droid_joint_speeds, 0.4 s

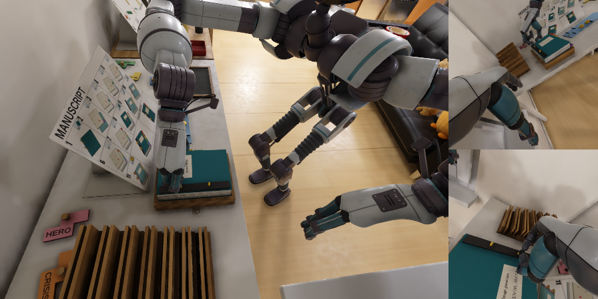R joints 134 23 -96 100 -102 50 -151, 744 176 108, 3 5 -100, 58 81 6, 2, tips 24 41 133, 27 71 136, 8 55 82. L joints 96 116 -56 132 107 -49 -5, 475 479 157, 0 0 -100, -92 39 0, 119, tips 22 14 152, 30 -130 154, 6 -130 154. Torso joints 282. Base. Camera 820 481 614, -37 -52 -77, -86 50 8

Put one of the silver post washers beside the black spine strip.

[-0.02, -0.05, -0.02, -0.07, 0.04, -0.03, -0.08, 1.00, 0.000, 0.000, 0.000, 0.000, 0.000, 0.000, 0.000, 0.000, 0.000, 0.00, 0.00, -0.01, 0.00, 0.00, 0.00, 0.00, 0.00, 0.000, 0.000, 0.000, 0.000, 0.000, 0.000, 0.000, 0.000, 0.000, 0.002, 0.000, 0.000, 0.000]
